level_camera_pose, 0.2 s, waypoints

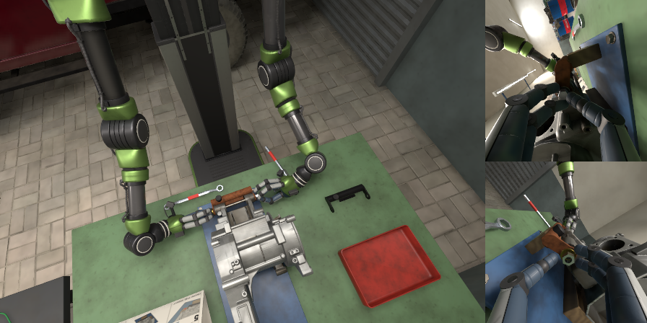R -162 818 202, 95 0 33, 15 -88 -45, 25, tips 0 -21 146, 12 20 146, -12 21 146. L 19 817 258, -95 0 -32, 15 89 -42, 2, tips 0 9 142, 12 -19 148, -12 -2 143. Base. Camera 1682, -4 90 44, 100 5 0
R460705300595500533515412455025t500500500i500500500m500500500 L505704315405500468515589458002t500500500i500500500m500500500 B500500500

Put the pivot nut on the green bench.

R460704300595500533515412456017t500504499i500497500m500497500 L504705315405501468515589458000t500487493i500519493m500496502
